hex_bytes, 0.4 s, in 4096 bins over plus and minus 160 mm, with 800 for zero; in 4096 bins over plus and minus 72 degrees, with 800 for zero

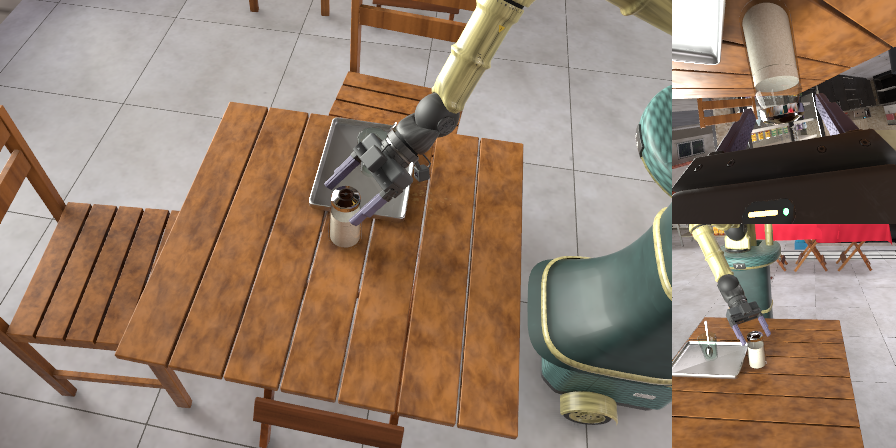R 15 823 643, -72 58 -38, 47 0 -88, 85. Camera 944, 0 81 58, 100 0 0

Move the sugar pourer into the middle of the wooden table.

7CE80263F8008008002F1
